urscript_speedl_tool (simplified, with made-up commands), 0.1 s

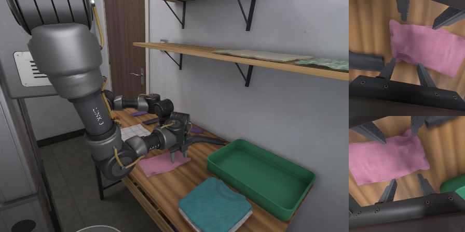R 48 528 700, 5 98 17, 85 -13 50, 56. L -1 526 792, 16 99 -1, -85 13 -51, 56. Base. Camera 585, 2 41 91, 100 -5 0

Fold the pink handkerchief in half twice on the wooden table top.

right: speedl(in_tool([0.000, 0.000, 0.000, 0.00, 0.00, 0.00]), a=5)
right: rq_move(126)
left: speedl(in_tool([0.000, 0.000, 0.000, 0.00, 0.00, 0.00]), a=5)
left: rq_move(125)
set_base([-0.234, 0.000, 0.00])
